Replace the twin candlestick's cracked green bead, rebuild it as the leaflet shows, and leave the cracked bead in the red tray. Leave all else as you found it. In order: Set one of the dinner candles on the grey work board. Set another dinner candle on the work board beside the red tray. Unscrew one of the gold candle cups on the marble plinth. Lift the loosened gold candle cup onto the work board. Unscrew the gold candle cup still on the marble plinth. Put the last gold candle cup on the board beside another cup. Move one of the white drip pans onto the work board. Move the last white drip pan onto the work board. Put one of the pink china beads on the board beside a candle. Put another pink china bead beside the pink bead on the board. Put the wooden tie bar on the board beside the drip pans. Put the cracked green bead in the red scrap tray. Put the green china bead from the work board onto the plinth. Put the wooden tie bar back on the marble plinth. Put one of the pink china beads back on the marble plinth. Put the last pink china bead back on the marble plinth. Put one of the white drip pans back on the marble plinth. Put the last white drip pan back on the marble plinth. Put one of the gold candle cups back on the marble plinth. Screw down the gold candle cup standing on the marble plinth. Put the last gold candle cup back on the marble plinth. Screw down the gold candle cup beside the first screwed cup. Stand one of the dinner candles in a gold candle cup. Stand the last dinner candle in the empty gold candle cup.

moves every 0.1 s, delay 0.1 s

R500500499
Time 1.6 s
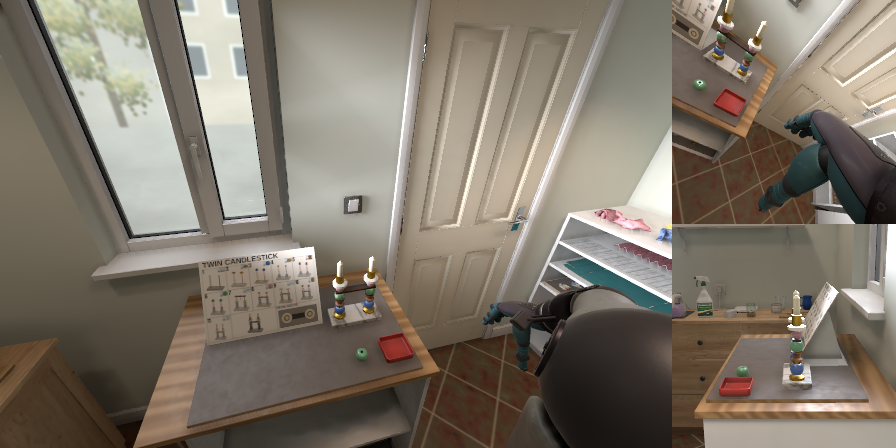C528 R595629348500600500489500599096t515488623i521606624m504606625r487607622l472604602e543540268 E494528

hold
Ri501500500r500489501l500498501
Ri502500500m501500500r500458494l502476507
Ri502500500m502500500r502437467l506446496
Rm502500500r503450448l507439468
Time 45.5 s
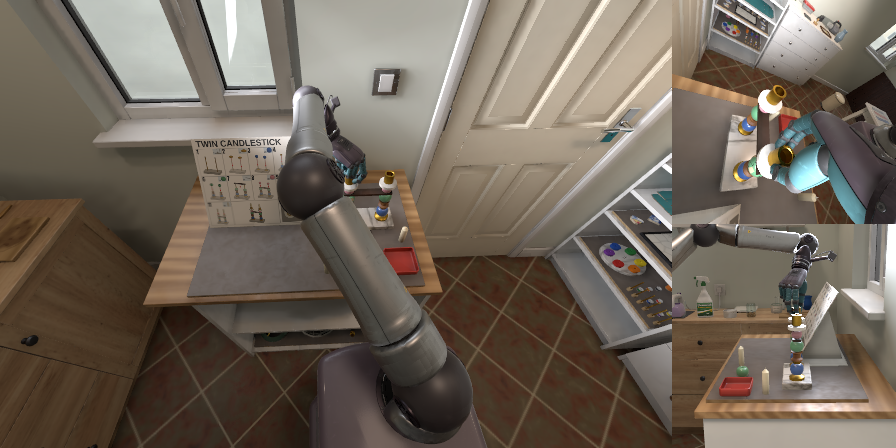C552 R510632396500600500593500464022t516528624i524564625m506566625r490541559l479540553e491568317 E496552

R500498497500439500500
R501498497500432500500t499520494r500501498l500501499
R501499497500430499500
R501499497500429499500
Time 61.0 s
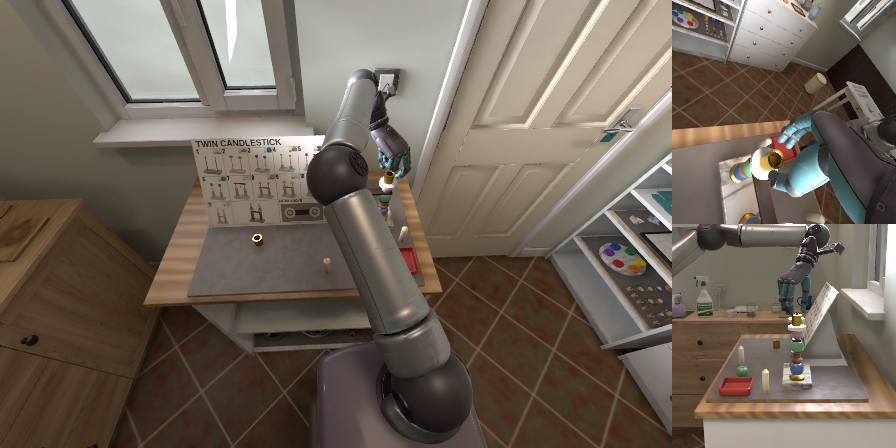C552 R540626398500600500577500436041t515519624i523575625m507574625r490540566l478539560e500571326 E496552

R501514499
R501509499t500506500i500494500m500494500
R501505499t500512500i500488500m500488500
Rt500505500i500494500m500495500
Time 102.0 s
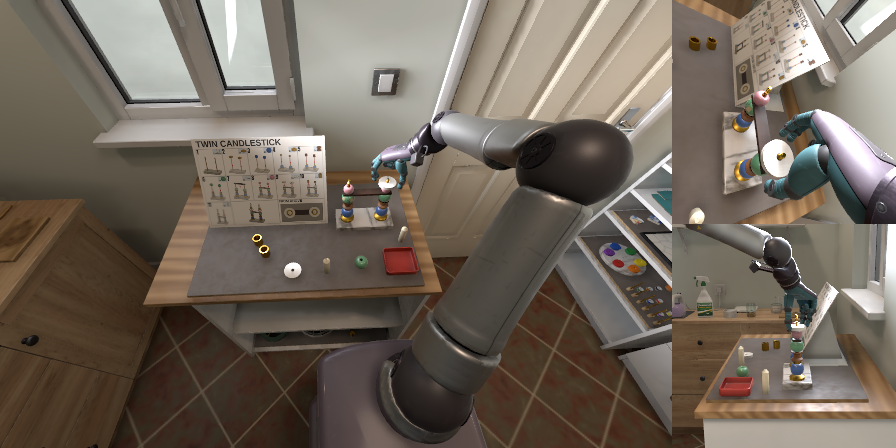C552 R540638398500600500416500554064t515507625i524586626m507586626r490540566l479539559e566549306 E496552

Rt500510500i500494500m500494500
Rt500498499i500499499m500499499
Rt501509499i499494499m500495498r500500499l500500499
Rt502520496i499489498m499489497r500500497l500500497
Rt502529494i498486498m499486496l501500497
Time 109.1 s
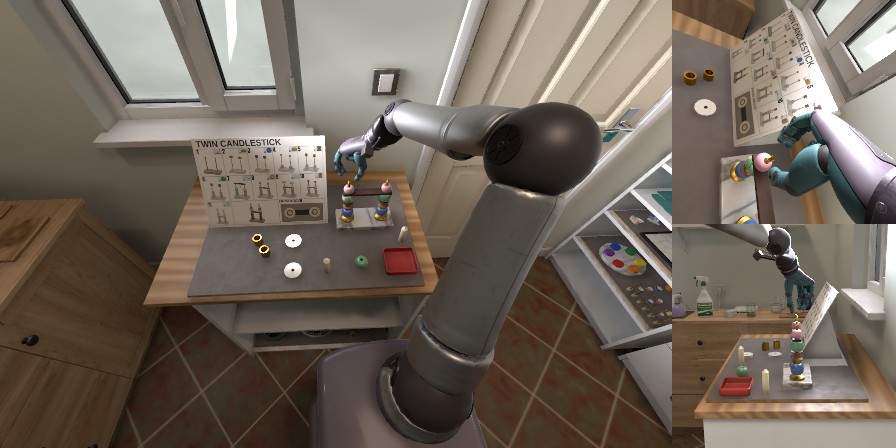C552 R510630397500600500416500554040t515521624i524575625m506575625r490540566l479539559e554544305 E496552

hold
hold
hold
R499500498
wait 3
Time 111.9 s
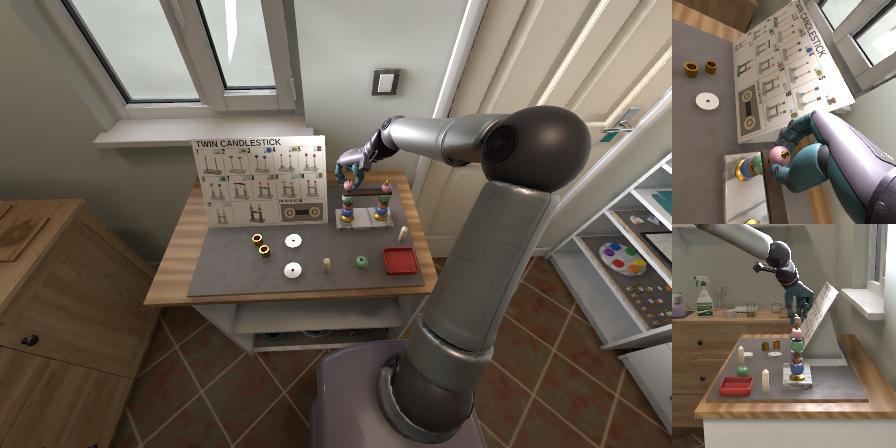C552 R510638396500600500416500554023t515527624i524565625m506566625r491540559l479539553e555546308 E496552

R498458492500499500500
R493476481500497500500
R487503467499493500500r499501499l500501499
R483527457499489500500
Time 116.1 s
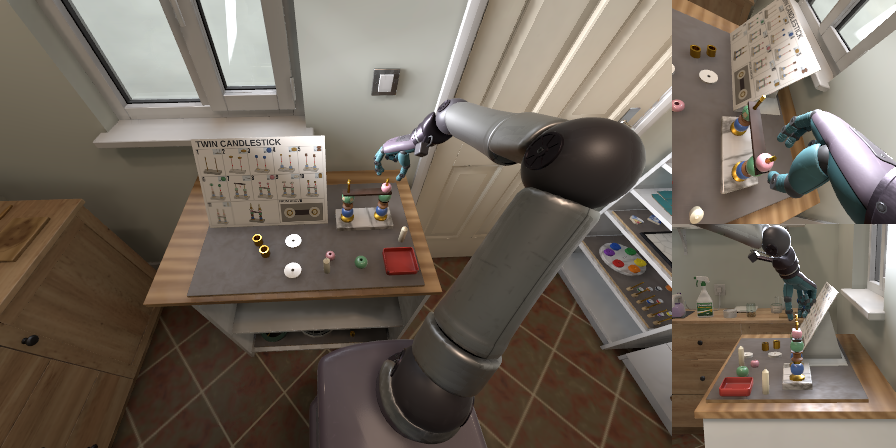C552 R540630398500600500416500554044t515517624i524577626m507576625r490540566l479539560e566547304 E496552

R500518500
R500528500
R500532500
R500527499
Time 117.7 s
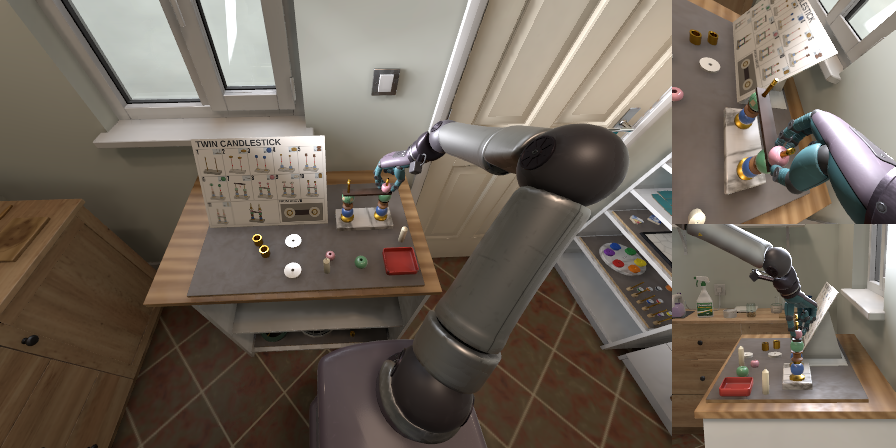C552 R540643398500600500416500554023t515527624i524565626m506564625r490540562l479539556e568551308 E496552

R500474499
R500463499r500501497l500501498e488487489
R500452498
R495458492
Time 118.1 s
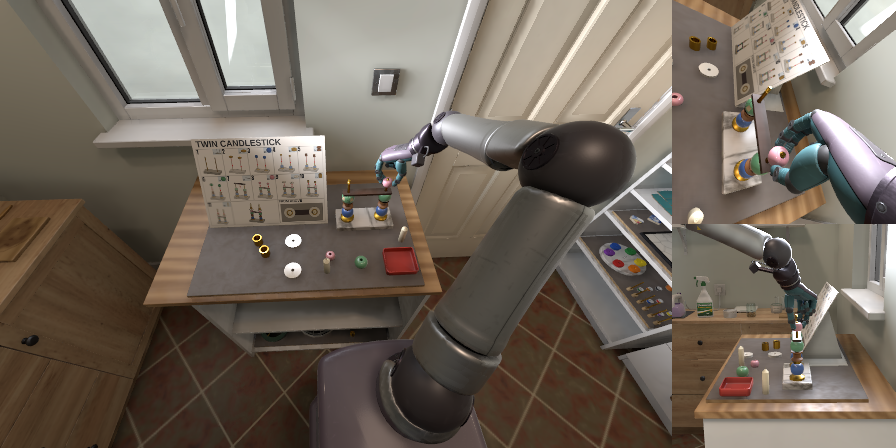C552 R540636398500600500416500554023t515526624i524565626m506564625r491540559l479540553e567549306 E496552

R485476481500498500500r499501499l500501499
R473503469500495500500
R463526461500491500500
R458543459500489500500t503528490r500501499l500501499
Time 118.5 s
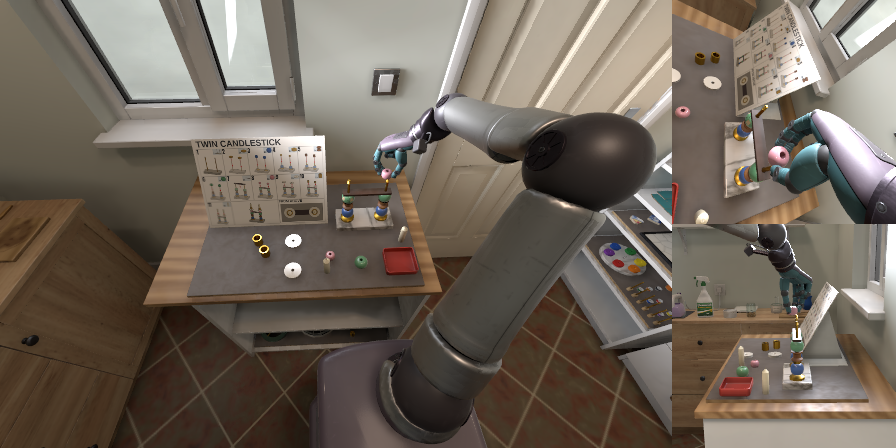C552 R536626393500600500414500552023t515526624i524565626m506564625r490542557l478541552e562543300 E496552

R456552461500488500500
R456557465500488500500
R456559469500488500500
R457561473500488500500
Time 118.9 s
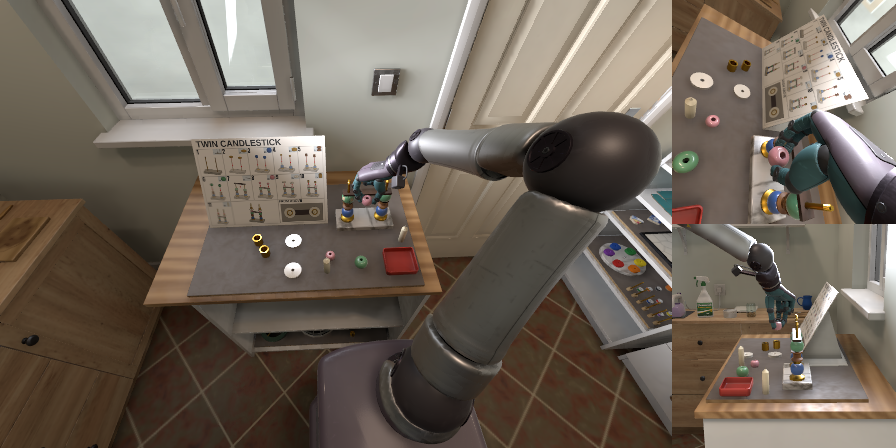C552 R521643381500600500408500540023t515526624i524565626m506564625r490542556l478542551e562544300 E496552

R458564478500488500500
R463564483500489500500
R470561488500492500500
R481551493500495500500
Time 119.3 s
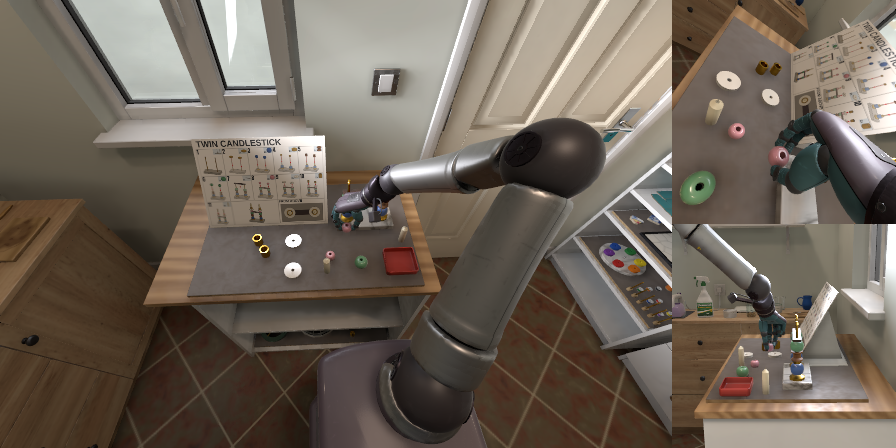C552 R506665373500600500404500526023t515526624i524565626m506564625r490542556l478542551e564553313 E496552

R490536496
R497522498
R500512499
hold
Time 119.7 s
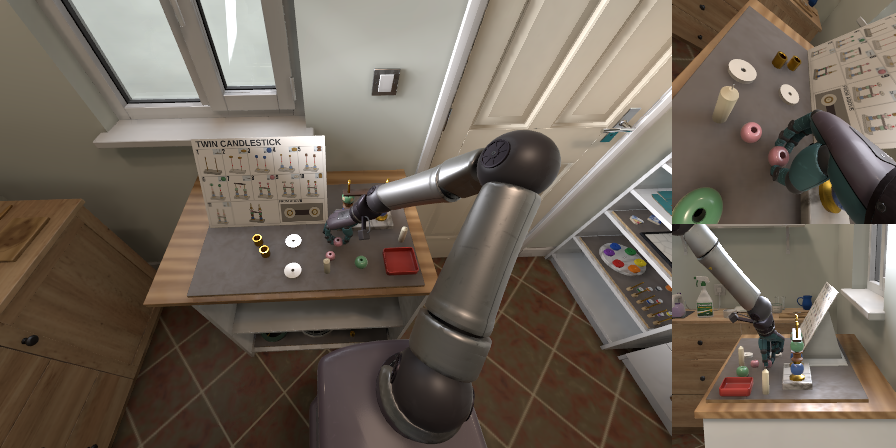C552 R501680371500600499402500522023t515526624i524565626m506564625r490542556l478542551e565562322 E496552

hold
R500500499
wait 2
R500498499t501514496i499492498m500494498
R500494499t500501500i500500501m500499500
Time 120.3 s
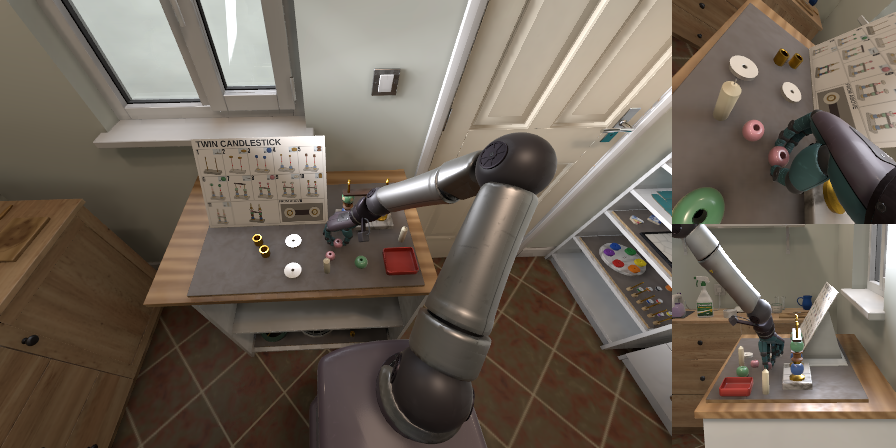C552 R501681371500600500402500522023t515526624i524565626m506564625r490542556l478542551e565563323 E496552

R500486499t500498500i500502500m500502500
R501477499t500496500i500504500m500504500
R502465498t500491500i499511499m500511500r500499502l500499501
R505455497m500511500r500497503l501498505
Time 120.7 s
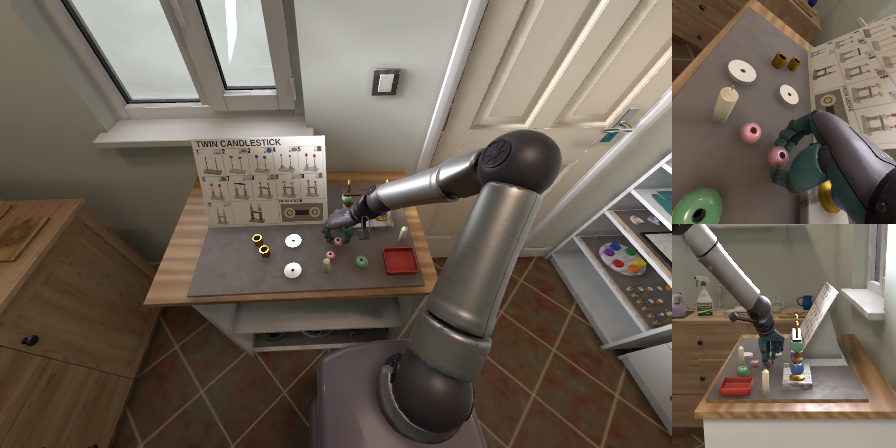C552 R501678371500600500402500522029t514524624i524568626m507567625r490542556l478542551e565561321 E496552

R510443495500505500500t500495500i500506499m500507499r500499506l500499503e490461459
R517436495500513500500t501499500i500501500m500502500r500499504l501498504e487456448
R524433500500529500500t501501500r500500503l501498503
R530435509500542500500t500502500r500500505l501499505
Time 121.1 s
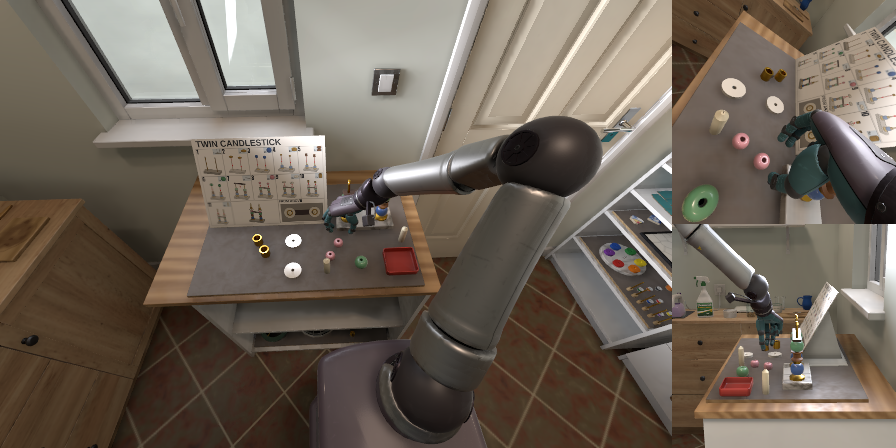C552 R504660370500600500404500528045t515516624i524577625m507577625r490540561l478540555e562548308 E496552

R534442522500552500500t500509499i500497499m500497499r500500503l500500503
R534450534500556500500t500503500i500497500m500497500r500500503
R531459544500554500500t501509499i500494500m500494499r500500499
R527467550501551500500t500498500i500501500m499500500r500500501
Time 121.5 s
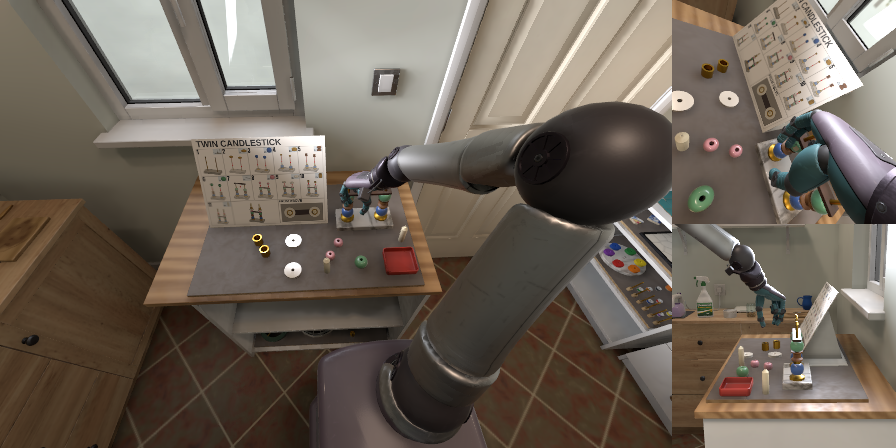C552 R515639377501600499433501574037t515522624i524574625m507575625r490540565l479539559e550535289 E496552

R523477549501545500500i500501500m500501500
R518487545501538500500r500500501
R512494533501526499500
R506499519501514499500
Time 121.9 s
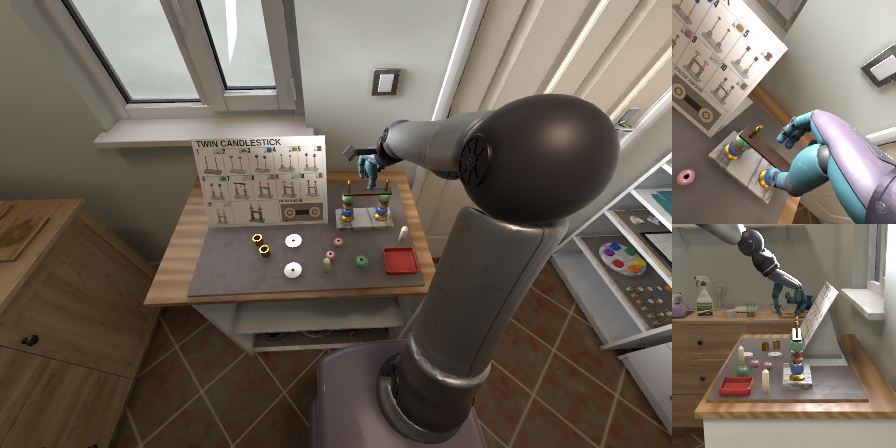C552 R524630393499600499483500598038t515521624i524574625m506574625r490540566l479539559e537534290 E496552

hold
hold
R501500499
hold
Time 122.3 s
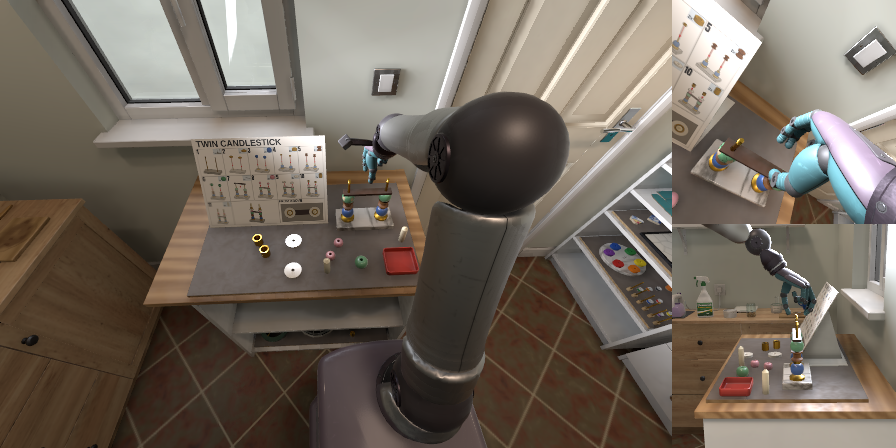C552 R525630398500600500495500600039t515520624i524574625m507574625r490540566l479539559e533535293 E496552

hold
hold
R501500499
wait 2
R501501499
R501506498
R501514498
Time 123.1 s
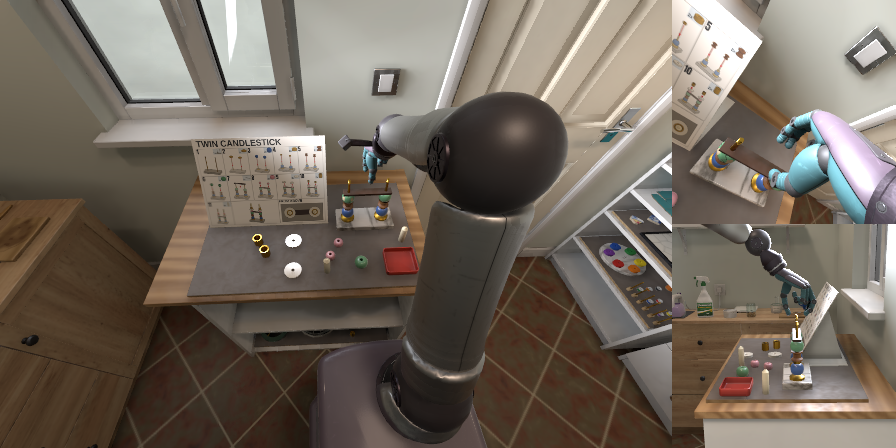C552 R525630398500600500495500600039t515520624i524574625m507574625r490540566l479539559e533535293 E496552

R501526498
R501534499
R501536499
R501531499
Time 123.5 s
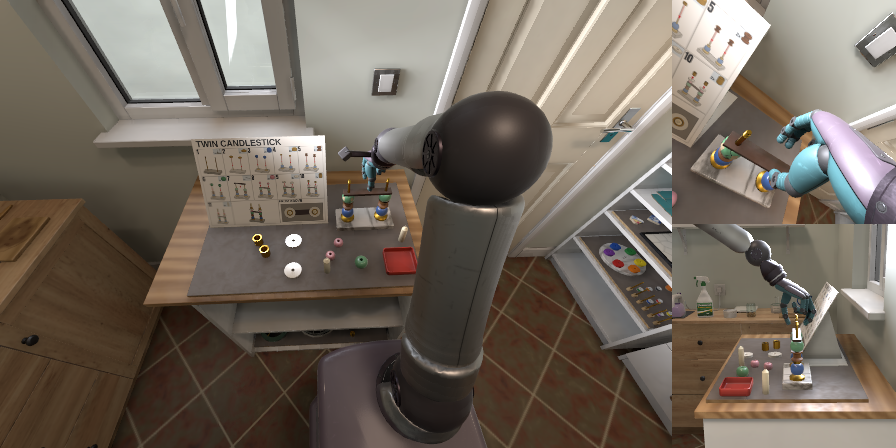C552 R525639398500600500495500600039t515520624i524574625m507574625r490540566l479539559e533537297 E496552

R501521499
R500513498t500505500i500494500m500494500
R500506498t500511500i500488500m500488500
R500503499t500511501i500488500m500488500
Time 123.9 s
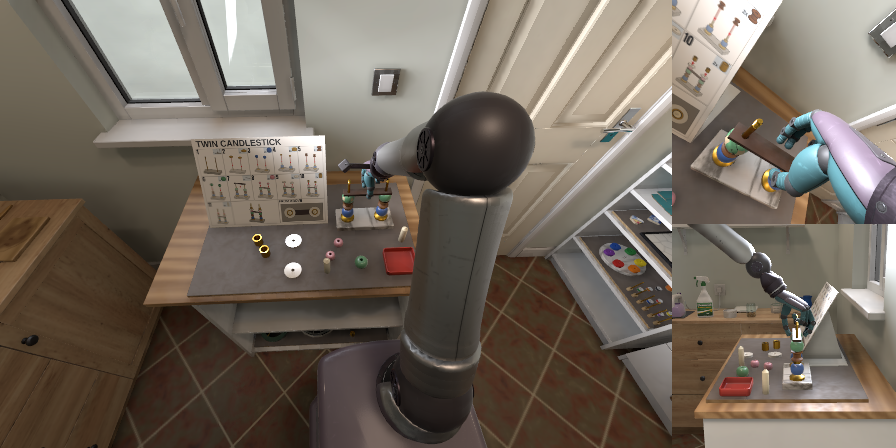C552 R525647397500600500495500600033t515523624i524571625m507571625r490540566l479539559e533539301 E496552

Rt500508501i500494500m500495500
Rt501502499i499498499
Rt501512496i499495498m499496498r500500498l500501498
Rt502520493i498490497m499491496r500500497l501500497
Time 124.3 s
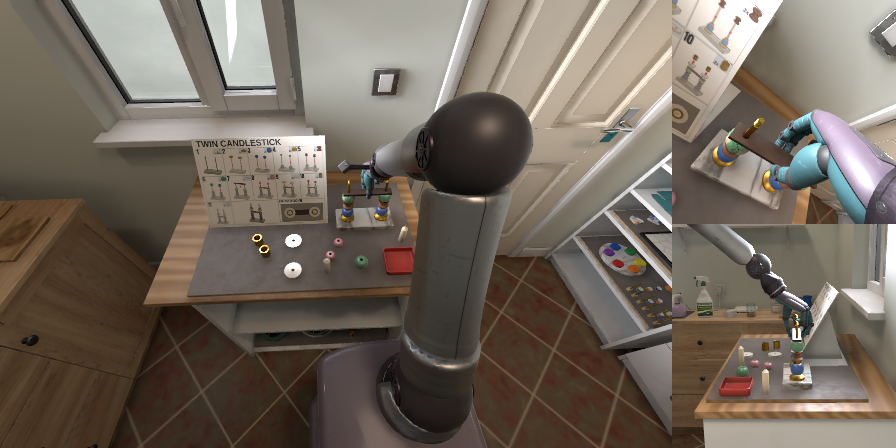C552 R525647398500600500495500600023t515527625i524565626m507565626r490540566l479539559e533540302 E496552

Rt502522493i499490497m499490496r500500497l501501497
Rt502523492i498487496m500488495r500500497l501501498
Rr500500497l500500498
Rt502522493r500500497l500500498
Rm499489496r500500497l500500498
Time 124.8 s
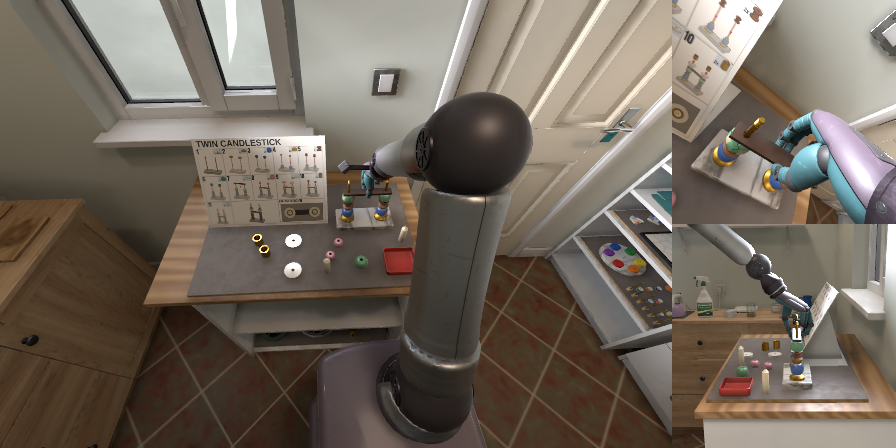C552 R525647398500600500495500600020t515529624i523564625m507564625r490540562l479540555e533540302 E496552

R501499499
Rr500501497l500501498
hold
hold
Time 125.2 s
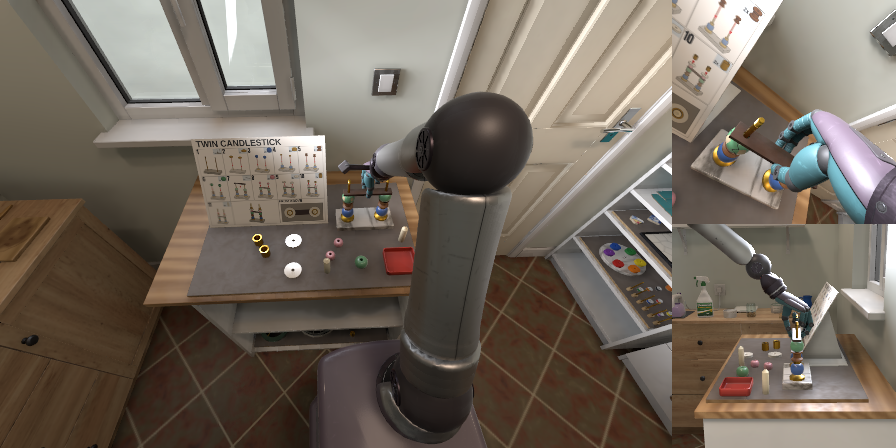C552 R525647398500600500495500600021t515528624i523564625m506564625r490540558l479541553e533540302 E496552

R500496499r500501499l500501499
R500492499
R501485499
R501479499r499501499l500500499
R501472499
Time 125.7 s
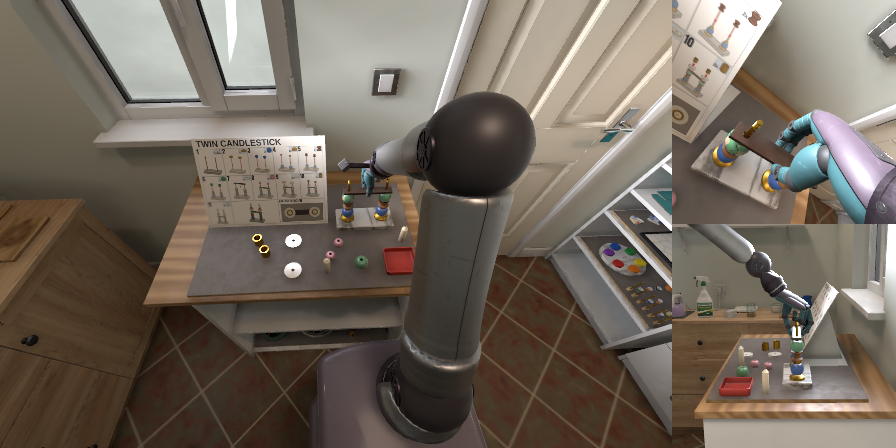C552 R525645397500600500495500600021t515528624i523564625m506564625r490541557l478542551e533539300 E496552

R501466499
R501463499
R499464497500498500500
R488476483500491500500
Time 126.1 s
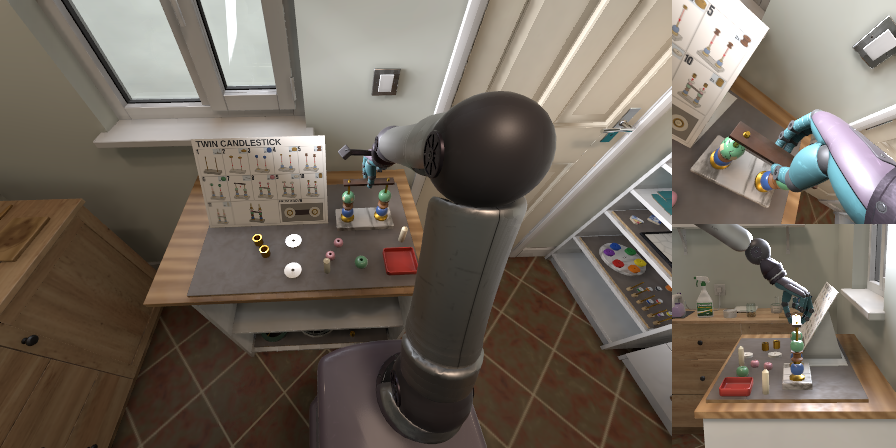C552 R525635398500600500495500600021t515528624i523564625m506564625r490542556l478542551e533536295 E496552

R476490467500482500500
R464505454500469500500
R458515450500458500500
R453524450500449500500
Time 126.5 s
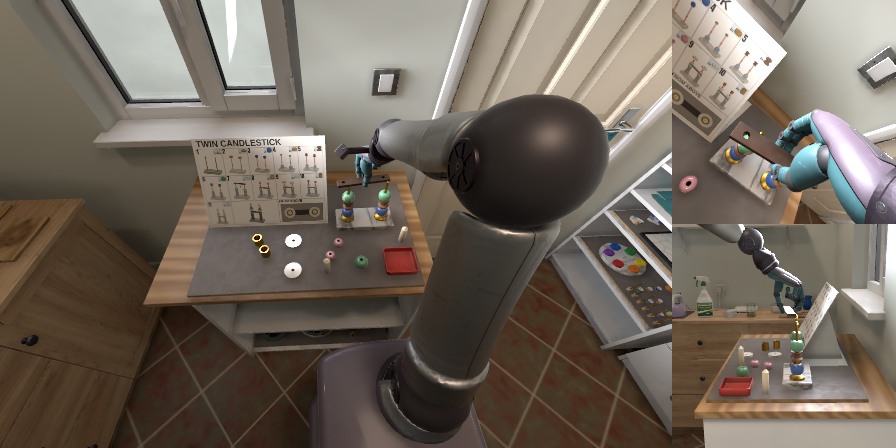C552 R518630389500600500476500597021t515528624i523564625m506564625r490542556l478542551e537533287 E496552

R448530451500443500500
R443534453500440501500
R440537457500438502500t502523492i499489497r500501500
R438541463499440502500
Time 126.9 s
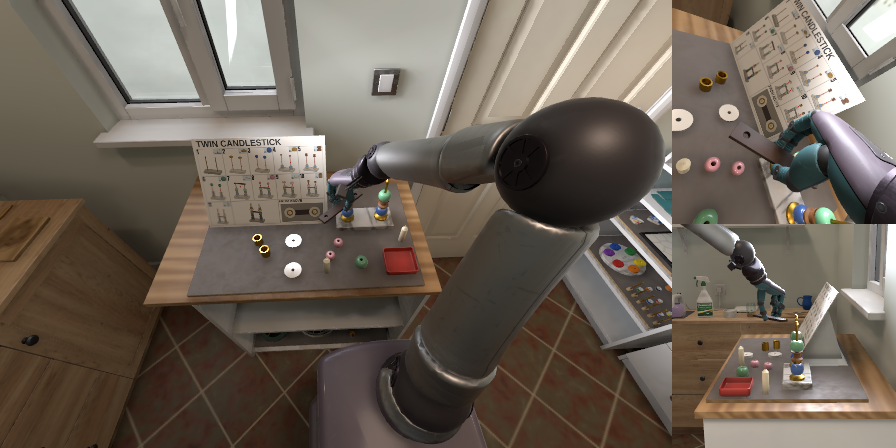C552 R501640372502600500423501564021t515528624i523564625m506564625r490542556l478542551e547535290 E496552

R438545469499444501500e504539568
R439551476500456501500e488542567
R441555483500472501500e477543561
R451558489500486501500
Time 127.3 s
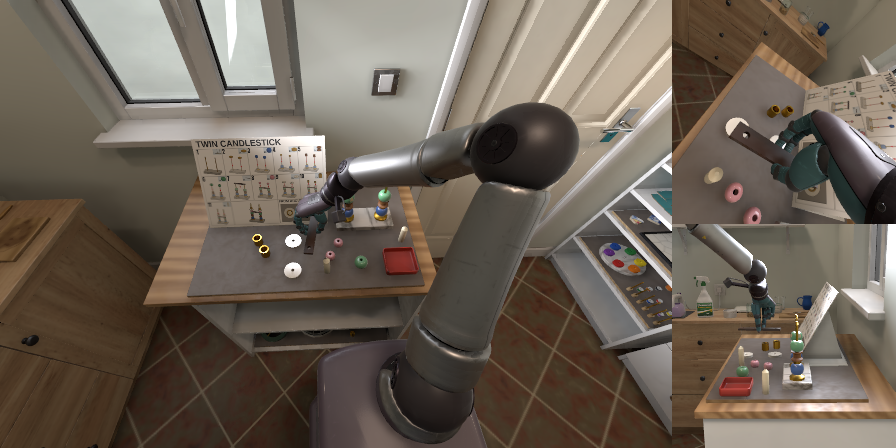C552 R479655361501600500400501503021t515529624i524564626m506564625r490543556l478542551e551547312 E496552

R464558495
R479548498
R491534499
R498520499
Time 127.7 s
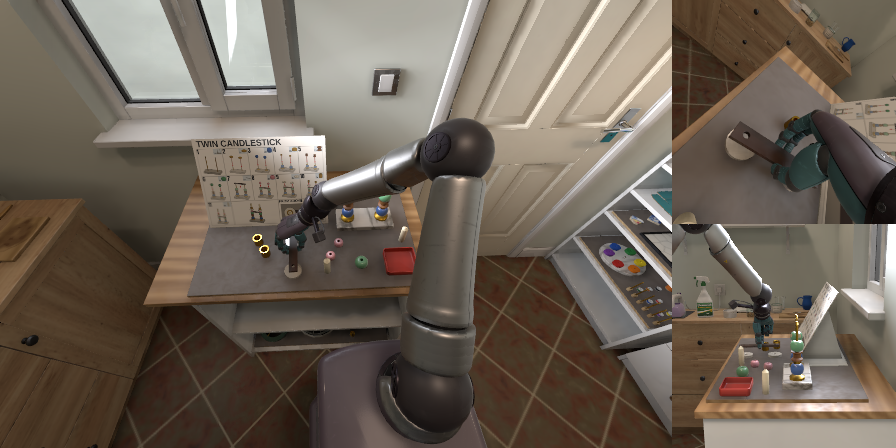C552 R465675359500600500400500491021t515529624i524564626m506564625r490543556l478542551e544561328 E496552

R501510499
R501505499500500500500
hold
hold
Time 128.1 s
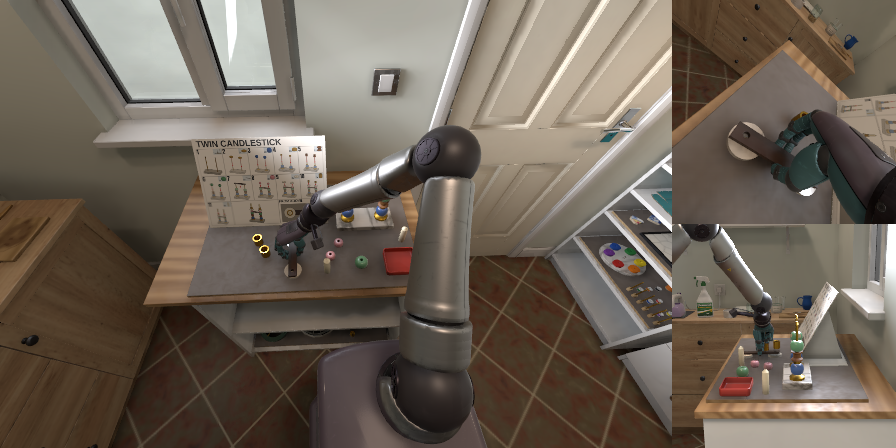C552 R465680359500600500400500491021t515529624i524564626m506564625r490543556l478542551e543565331 E496552

hold
R501498500t501515496i499492498m500492497
R501495500t500503499i500498499m500498499
R501490499t500498500i500502500m500501500
R502483500t500497500i500504500m500504500
R510474507500503500500t500495500i500508500m500507500r500500501l500500501
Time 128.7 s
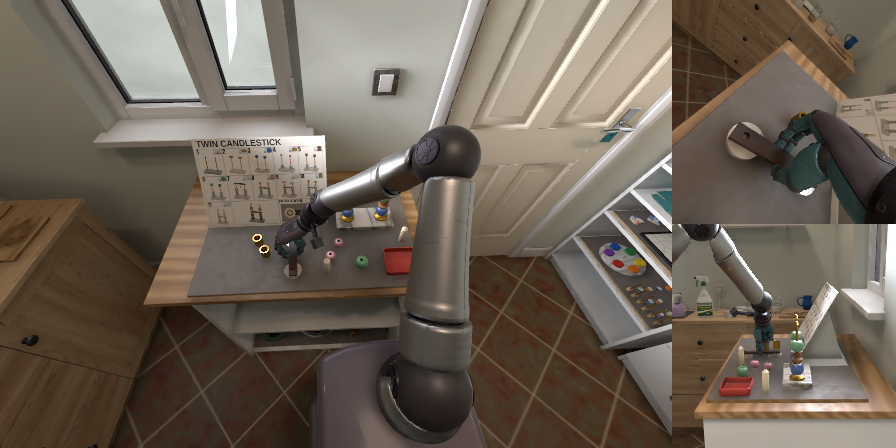C552 R465679359500600500400500491023t515527624i524565626m507565626r490543556l478542551e543565330 E496552

R521466516500506500500t500498500i500503500m500503500r500498502l501498502
R534457526500513500500t500491500i500509500m500509500r500498504l501497503
R543450533500518500500t500489500i500511500m500511500r500499504l501498505
R548447538500521500500r500499503l500499505
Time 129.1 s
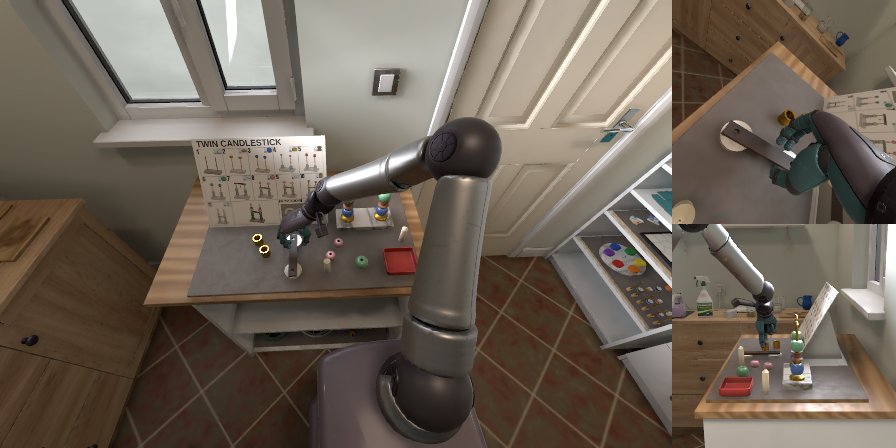C552 R470669364500600500400500498034t515522624i524572626m507571626r490541558l478540553e546558324 E496552

R550447539500523500500r500500502
R551447540500523500500r500500502
R551448540500523500500r500500502l501500502
R552449541500523500500r500500502
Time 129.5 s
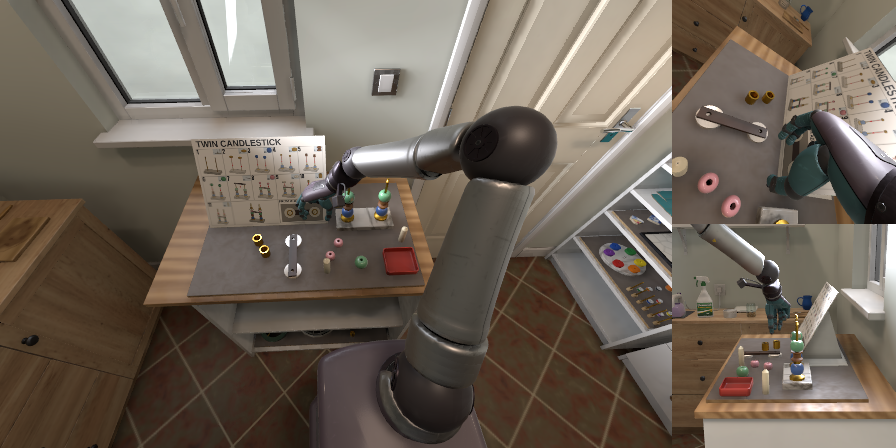C552 R487651377500600500403500524054t514513624i524581626m507581626r490541562l478539557e551548312 E496552

R551451540500522500500r500500502
R547460536500518500500r500500502
R539471530500513500500
R525484519500508500500l500500501
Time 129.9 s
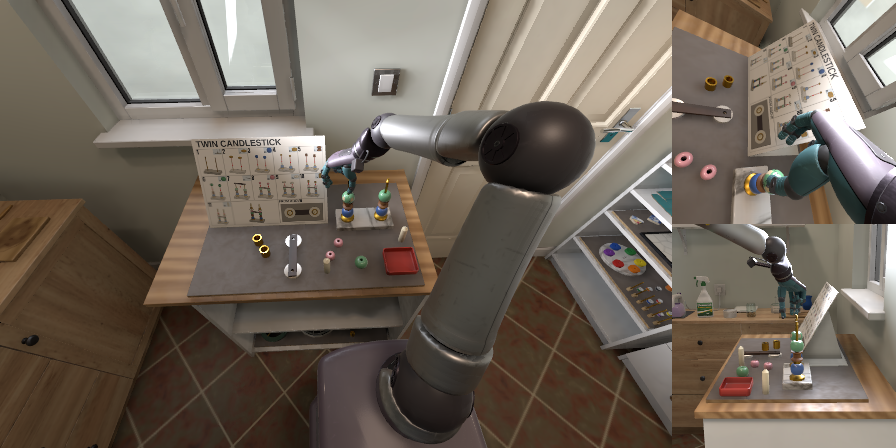C552 R504634392500600500412500548054t514512624i524581626m507581626r490541565l479539559e552544305 E496552

R513493509r500500501
hold
hold
hold
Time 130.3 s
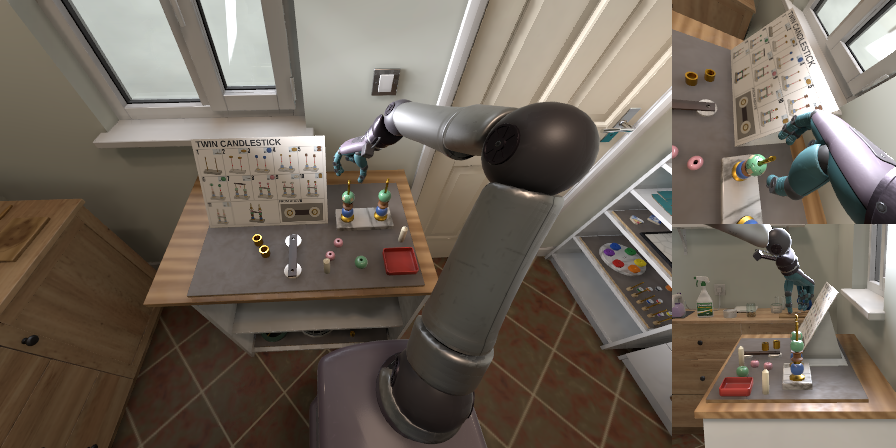C552 R510630396500600499416500554054t514512624i524581626m507581626r490541566l479539560e553544305 E496552

R499508499e497502503
R499518499
R499534499
R500544499
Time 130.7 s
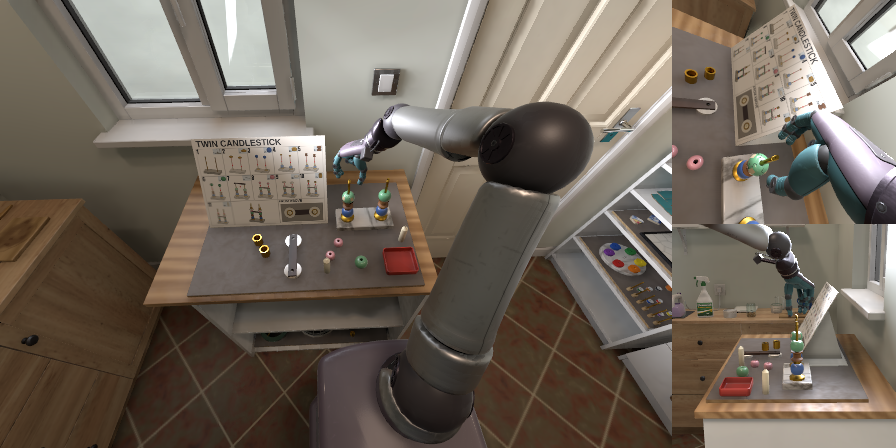C552 R510634397500600500416500554054t514512624i524581626m507581626r490541566l479539560e553544306 E496552

R500545499
R500540499
R500528499
R501517498t501506500i500494500m500493500
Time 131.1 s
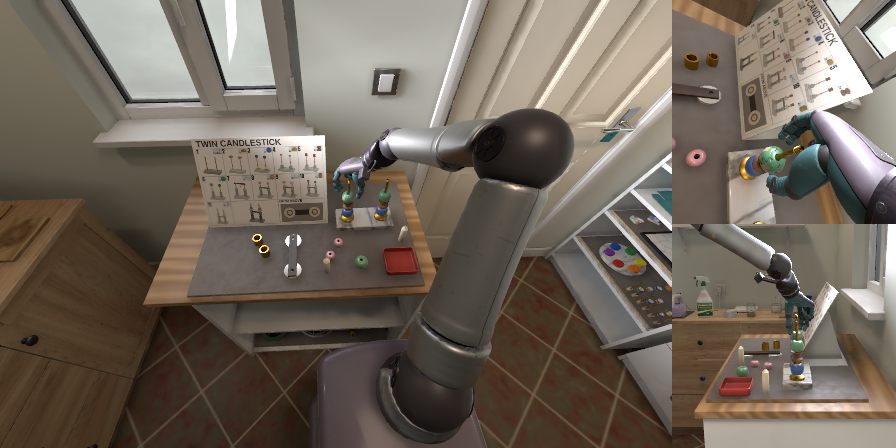C552 R510649397500600499416500554054t514512624i524581626m507581626r490541566l479539560e555549312 E496552

R501508499t501512500i500488500m500487500
Rt500512500i500488500m500487500
R500501499t500510500i500494499m500494499
Rt500503499i499497499
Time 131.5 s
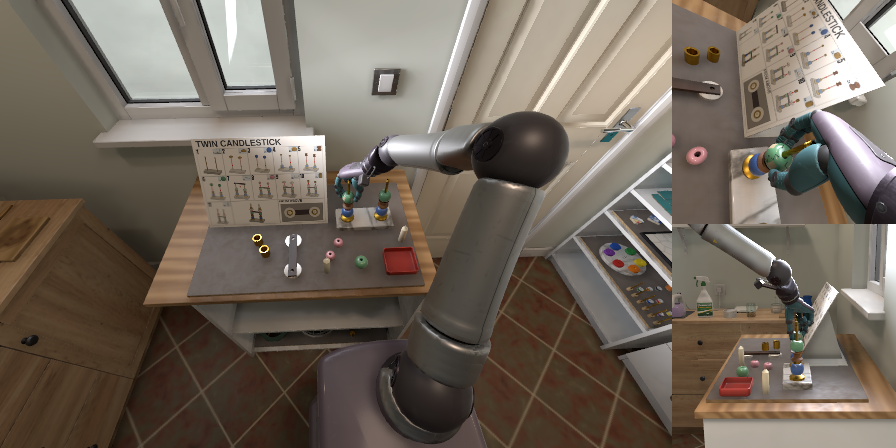C552 R510652397500600500416500554036t515520625i524572626m507571626r490541566l479539560e556551314 E496552

Rt501514497i499492498m499492497r500500498l500501498
Rt502524493i498487497m499487495r500500497l501500497
Rt503528492i498486497m499485495l501501497
Rt503528492i498485497m500485495r500500497l501501497
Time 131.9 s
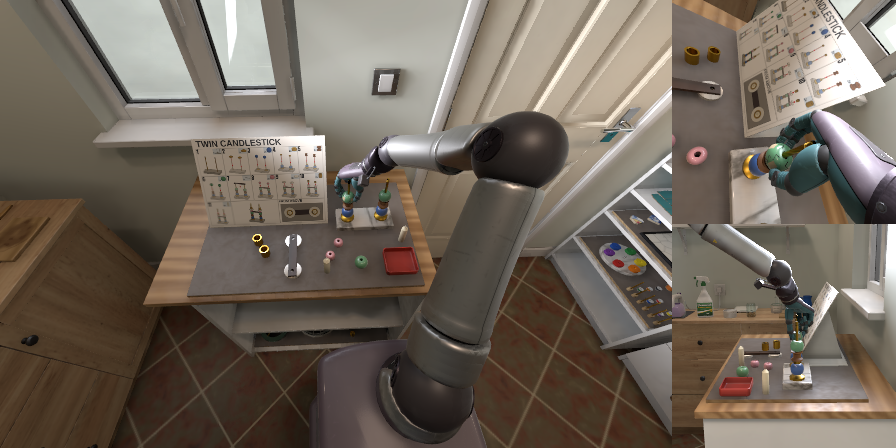C552 R510652397500600500416500554034t515521624i524570625m506570625r490541564l479539558e556551314 E496552

R501498499i498485496r500500497
R501494499l500500498
R501487499t502528491r500500497l500500498
R501476499
